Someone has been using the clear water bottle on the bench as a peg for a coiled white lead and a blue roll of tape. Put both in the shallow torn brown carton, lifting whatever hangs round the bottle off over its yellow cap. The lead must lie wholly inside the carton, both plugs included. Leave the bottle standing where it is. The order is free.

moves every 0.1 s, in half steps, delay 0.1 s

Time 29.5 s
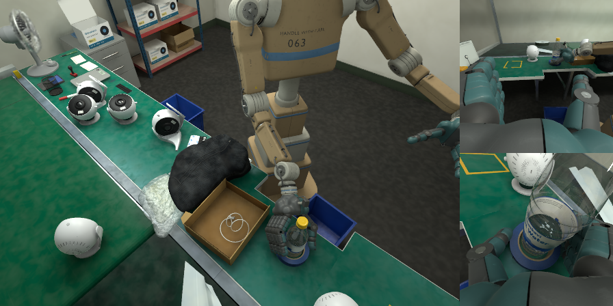C548 R553730343506550413405477481104t500435681i543565684m514565684r486565684l457565684e522674476 L690686410428507431431499572157t500597680i543407683m514407683r486407683l457407683e690655519

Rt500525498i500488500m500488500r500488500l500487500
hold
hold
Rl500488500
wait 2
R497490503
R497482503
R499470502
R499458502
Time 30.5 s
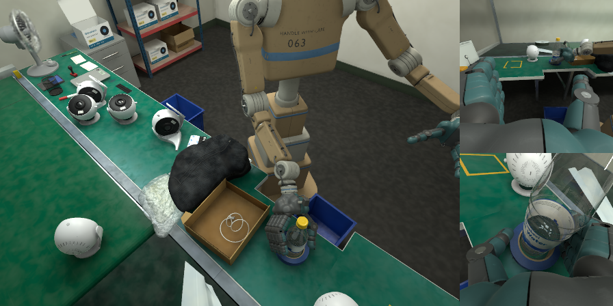C548 R553728343505550413405477481102t500436680i543564684m514564684r486564684l457564684e522675476 L690686410428507431431499572157t500597680i543407683m514407683r486407683l457407683e690655519

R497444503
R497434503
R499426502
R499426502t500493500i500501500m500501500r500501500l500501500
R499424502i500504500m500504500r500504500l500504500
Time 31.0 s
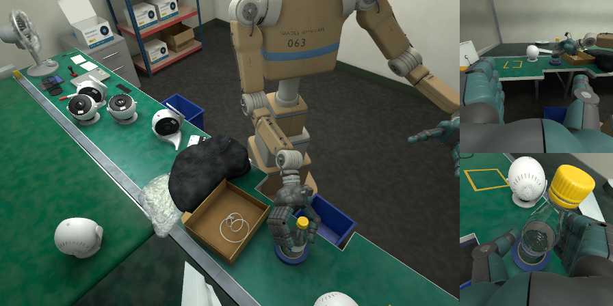C548 R553711343506550413405477481073t500455680i543554684m514554684r486554684l457554684e521676479 L690686411428507431431499572157t500597680i543407683m514407683r486407683l457407683e690655519

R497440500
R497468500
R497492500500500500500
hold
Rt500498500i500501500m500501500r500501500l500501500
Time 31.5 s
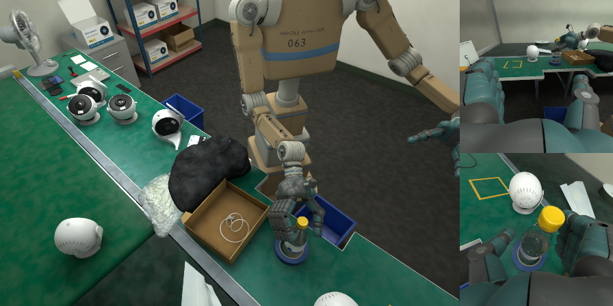C548 R553702343506550414405477481093t500439681i543558684m514558684r486558684l457558684e521675478 L690686410428507431431499572157t500597680i543407683m514407683r486407683l457407683e690655519

R497502503t500493500i500507500m500507500r500507500l500507500
R496512505t500488500i500512500m500512500r500512500l500512500
R496530505t500487500i500512500m500512500r500512500l500512500
R495546503500502503500
R495556503
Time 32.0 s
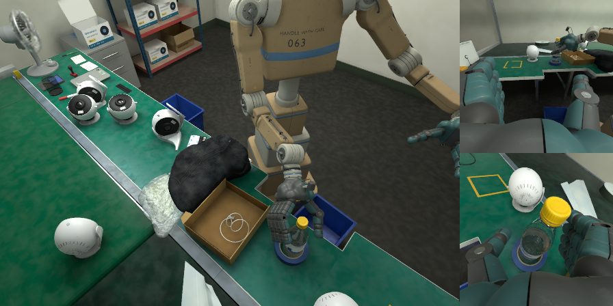C548 R553707343505550414405477481115t500429681i543569684m514569684r486569684l457569684e521676479 L690686411428507431431499572157t500597680i543407683m514407683r486407683l457407683e690655519

R495558503499502502500
R495554503499502502500
R496548505
R497538503502500501500
R497530503
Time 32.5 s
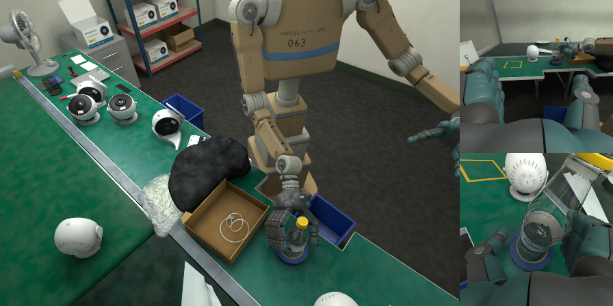C548 R552723344503550413405475482120t500425681i543571684m514571684r486571684l457571684e522675479 L690686410428507431431499572157t500597680i543407683m514407683r486407683l457407683e690655519

R496524502
R496522502
R497516503
R497510503
hold
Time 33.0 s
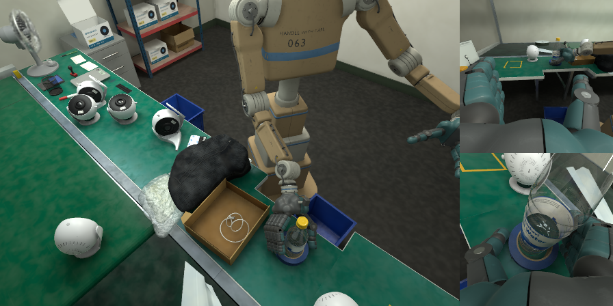C548 R552730344503550414405474482120t500425681i543571684m514571684r486571684l457571684e523675477 L690686410428507431431499572157t500597680i543407683m514407683r486407683l457407683e690655519

hold
Rt500500499
Rt500506500i500495500m500495500r500495500l500495500
Rt500511500i500489500m500489500r500489500l500489500
Rt500512500
Rt500504501i500500499m500500499r500500499l500500499
Rt500510501i500500501m500500501r500500501l500500501
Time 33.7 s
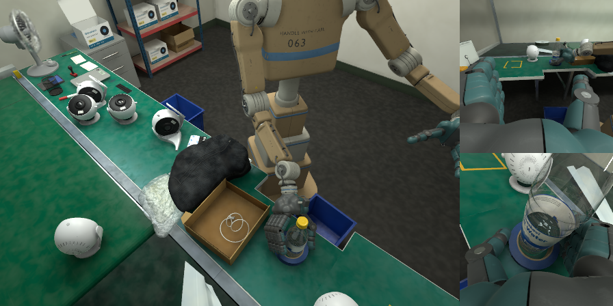C548 R552730344503550414405474482106t500432680i543563684m514563684r486563684l457563684e523675476 L690686410428507431431499572157t500597680i543407683m514407683r486407683l457407683e690655519

Rt500520501i500495501m500495501r500495501l500495501
Rt500524500i500492501m500492501r500492501l500491501
Rl500490500
Rt500524499i500489500m500489500r500489500l500487500
hold
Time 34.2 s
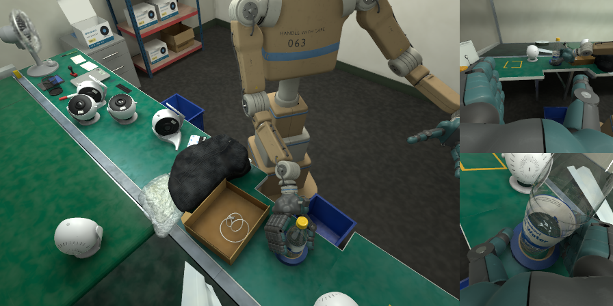C548 R552730344503550414405474482103t500436681i543565684m514565684r486565684l457565684e523675476 L690686411428507431431499572157t500597680i543407683m514407683r486407683l457407683e690655519

hold
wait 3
R496496502
hold
hold
R499492502
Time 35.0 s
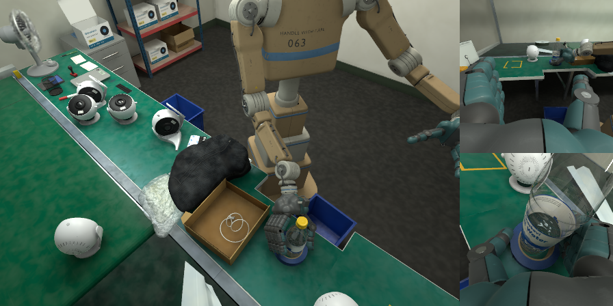C548 R552730344503550414405474482102t500436681i543564684m514564684r486564684l457564684e522675476 L690686411428507431431499572157t500597680i543407683m514407683r486407683l457407683e690655519

R500486500
R503476500
R504464501
R503452503
R500442503
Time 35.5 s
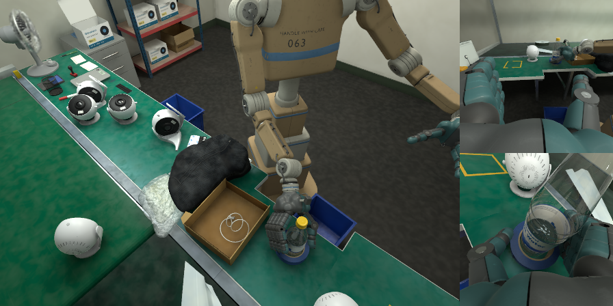C548 R553725343503550414405474482102t500436681i543564684m514564684r486564684l457564684e523675477 L690686410428507431431499572157t500597680i543407683m514407683r486407683l457407683e690655519

R499432502
R499424502
R499420502
R497420500
R497418500
